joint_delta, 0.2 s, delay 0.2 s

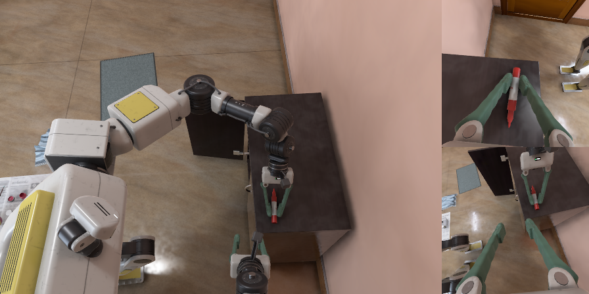R joints 130 21 -65 108 -73 1 90, 602 55 369, 5 64 -77, 100 -8 0, 50. L joints 125 41 -76 81 -72 24 37, 706 184 241, -6 -64 -77, -100 9 0, 16. Torso joints 87. Camera 548 -185 1391, -1 48 -88, 100 -4 -4

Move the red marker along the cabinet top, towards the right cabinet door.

R500500500499500500499500 L500500499500501499500534
